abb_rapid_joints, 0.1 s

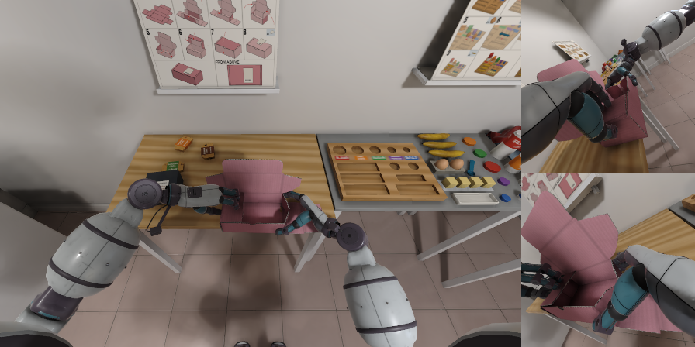R joints -5 14 -3 112 71 -47 11, 488 -66 35, 3 91 -41, 100 -3 0, 119, tips 21 -13 150, 30 128 151, 6 127 154. L joints 10 38 -14 118 85 -58 -61, 479 117 86, 19 -40 -90, -17 88 -43, 46, tips 21 -24 153, 29 -90 154, 6 -90 154. Torso joints 547. Base. Head 0 52. Camera 132 0 719, 62 0 -79, 0 -100 0
T_ROB_R: MoveAbsJ [-4.5,14.2,-2.9,112.4,70.9,-46.6,11.3], vmax, fine, tool0;
T_ROB_R: g_MoveTo 119.0;
T_ROB_R: Set_thumb [20.8,-12.8,149.6];
T_ROB_R: Set_index [29.5,128.1,150.9];
T_ROB_R: Set_middle [5.9,126.7,154.4];
T_ROB_L: MoveAbsJ [9.6,38.4,-14.4,117.9,85.2,-58.4,-61.2], vmax, fine, tool0;
T_ROB_L: g_MoveTo 46.0;
T_ROB_L: Set_thumb [21.2,-23.7,153.2];
T_ROB_L: Set_index [29.4,-89.7,154.3];
T_ROB_L: Set_middle [5.9,-90.4,154.1];
Set_torso [546.8];
Set_base [0.0,0.0,0.0];
Set_head [0.0,52.0];

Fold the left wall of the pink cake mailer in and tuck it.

T_ROB_R: MoveAbsJ [-4.6,14.2,-2.9,112.6,70.8,-46.7,11.5], vmax, fine, tool0;
T_ROB_R: g_MoveTo 104.8;
T_ROB_R: Set_thumb [19.9,1.4,153.1];
T_ROB_R: Set_index [29.4,119.7,155.0];
T_ROB_R: Set_middle [5.9,106.1,154.9];
T_ROB_L: MoveAbsJ [9.6,38.3,-14.5,117.9,85.1,-58.4,-61.2], vmax, fine, tool0;
T_ROB_L: g_MoveTo 44.3;
T_ROB_L: Set_thumb [21.6,-24.9,153.3];
T_ROB_L: Set_index [29.7,-89.9,154.9];
T_ROB_L: Set_middle [5.9,-90.5,154.1];
Set_base [-0.1,-0.1,0.0];
Set_head [-0.1,52.0];
